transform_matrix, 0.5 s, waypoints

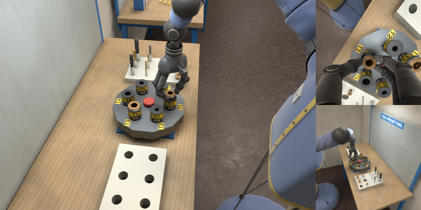R 571 -96 150, 1 3 -100, 71 71 3, 30, tips 0 -26 176, 15 26 178, -15 27 178. Base. Camera 360 629 805, 25 -67 -70, -94 -34 0
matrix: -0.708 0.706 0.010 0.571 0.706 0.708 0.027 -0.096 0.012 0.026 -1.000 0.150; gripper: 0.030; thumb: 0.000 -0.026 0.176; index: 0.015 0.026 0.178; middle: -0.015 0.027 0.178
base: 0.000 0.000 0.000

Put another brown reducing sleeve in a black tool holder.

matrix: -0.708 0.706 0.015 0.571 0.706 0.708 0.030 -0.097 0.011 0.032 -0.999 0.139; gripper: 0.015; thumb: 0.000 -0.015 0.173; index: 0.015 0.017 0.175; middle: -0.015 0.017 0.175
